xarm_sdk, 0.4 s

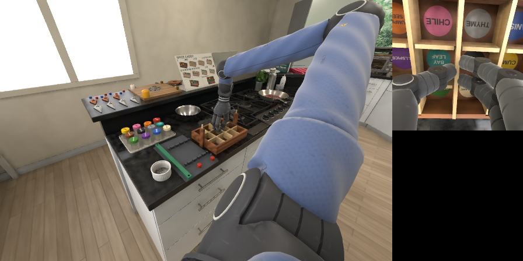R 392 -856 60, 3 4 -100, 33 94 4, 0, tips 0 -13 175, 15 10 177, -15 10 177. Base. Head -59 31. Camera 98 -87 544, 44 -73 -52, -86 -52 0
arm.set_servo_cartesian([392.1, -856.0, 60.5, 177.6, 0.8, 160.7])
arm.set_gripper_position(0)
arm.move_thumb(0.0, -12.5, 175.3)
arm.move_index(15.2, 9.7, 177.2)
arm.move_middle(-15.2, 9.7, 177.4)
base.move(0.0, 0.0, 0.0)
head.move(-58.9, 31.1)

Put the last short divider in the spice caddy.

arm.set_servo_cartesian([391.9, -855.3, 50.3, 177.6, 0.9, 160.7])
arm.move_thumb(0.0, 8.0, 164.8)
arm.move_index(15.2, -6.4, 169.9)
arm.move_middle(-15.2, -7.2, 169.4)
base.move(0.0, -0.1, 0.0)
